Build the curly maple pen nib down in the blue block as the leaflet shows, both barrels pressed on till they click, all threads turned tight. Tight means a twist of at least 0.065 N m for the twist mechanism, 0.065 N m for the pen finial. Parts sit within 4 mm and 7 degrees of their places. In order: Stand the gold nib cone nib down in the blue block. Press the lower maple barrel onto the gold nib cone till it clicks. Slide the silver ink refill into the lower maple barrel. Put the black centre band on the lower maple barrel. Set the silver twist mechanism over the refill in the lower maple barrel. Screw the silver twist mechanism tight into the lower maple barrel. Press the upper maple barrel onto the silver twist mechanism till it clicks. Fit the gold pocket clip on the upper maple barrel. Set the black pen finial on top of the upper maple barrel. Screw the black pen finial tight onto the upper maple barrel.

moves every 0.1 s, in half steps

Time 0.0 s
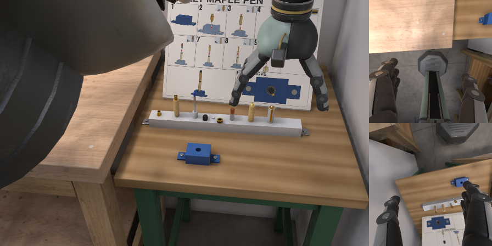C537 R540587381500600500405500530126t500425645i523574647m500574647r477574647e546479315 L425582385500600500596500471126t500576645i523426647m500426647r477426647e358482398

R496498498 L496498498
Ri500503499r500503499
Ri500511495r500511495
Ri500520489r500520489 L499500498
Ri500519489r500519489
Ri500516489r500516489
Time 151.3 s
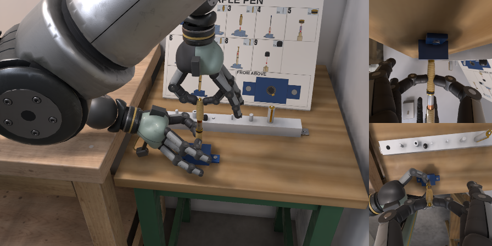C537 R507606405503600501599498483009t500484628i523580644m500511630r477578645e530498343 L506632406592538501503491600007t500514628i523423645m500489631r477423645e366585404

R498522499
R498518499
hold
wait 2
Rt500513493i500500499m500478484r500501500
Rt500517490m500473479
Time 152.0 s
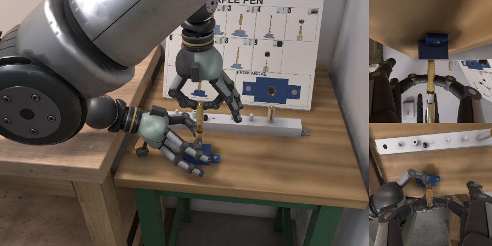C537 R507609405503600501599497483009t500484628i523580644m500511630r477579644e530499345 L506632406592538501503491600007t500514628i523423645m500489631r477423645e366585404

R498506499t500517489i500499500m500473478r500500501
R498510499t500518489i500498501m500472477
R498514499r500498500
R497516497r500500499
R497518497r500500499
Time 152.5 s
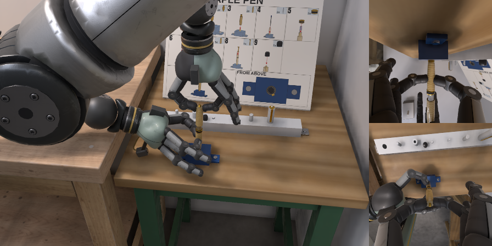C537 R507610405503600501599497483009t500485628i523578645m500511630r477578645e531500346 L506632406592538501503491600007t500514628i523423645m500489631r477423645e366585404

R499522498498500501500
R499524498
R498520499 Lt500486492m500530472
R498518499
R497520497
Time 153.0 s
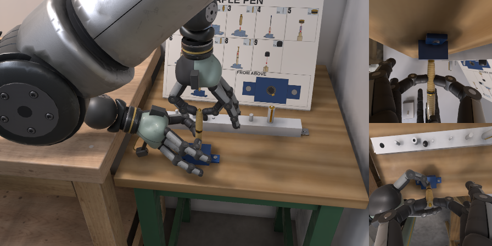C537 R507613406503600501599497483009t500485628i523578645m500512630r477578644e532502348 L506632407592538501503491600007t500514629i523423645m500489631r477423645e366585404

R499520496t500518489m500471479r500499501
hold
hold
hold
R499512496 Lt500492496m500518487
R499508496 Lt500500499m500501500
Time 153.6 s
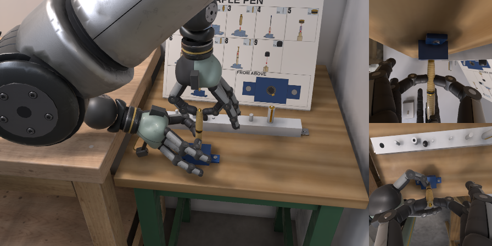C537 R507613406503600501599497483009t500485627i523578645m500512630r477577645e532502348 L506632407592538501503491600008t500514629i523423645m500489631r477423645e366585404

R499502496 Lt500501500m500500501
R499498496 Lt500501500m500499500
R499498496 Lt500501500
Lt500502500i500498499m500500499r500498499
Lt500505500i500495498m500496499r500495498
Lt500508500i500486493m500491498r500486493
